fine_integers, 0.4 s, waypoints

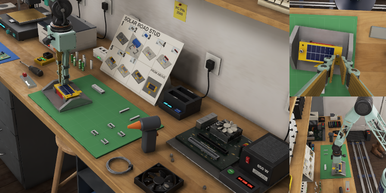R 577 -190 71, -1 1 -100, 11 99 1, 15. Base. Camera -214 -1616 977, 57 63 -52, 76 -65 5
57651,-18961,7050,-1650,-31258,-132,1508,0,0,0

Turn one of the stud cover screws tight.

54698,-18320,7049,-1645,-31344,-50,1475,-3,-10,-4
